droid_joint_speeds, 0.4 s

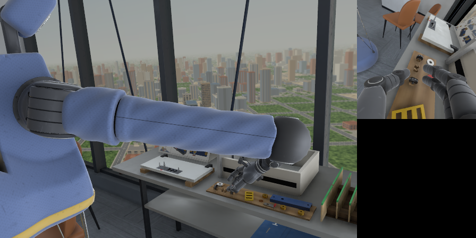R joints 75 48 -96 82 -47 37 101, 811 -191 62, -10 76 -64, 89 35 28, 30, tips 0 -27 177, 15 25 178, -15 26 178. Torso joints 742. Base. Camera -163 -959 684, 64 73 -23, 74 -67 -8

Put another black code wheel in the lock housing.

[-0.06, -0.03, -0.01, -0.06, 0.03, 0.00, -0.05, 0.81, 0.000, 0.000, 0.000, 0.000, 0.000, 0.000, 0.000, 0.000, 0.000, 0.000, 0.000, 0.000, 0.000]
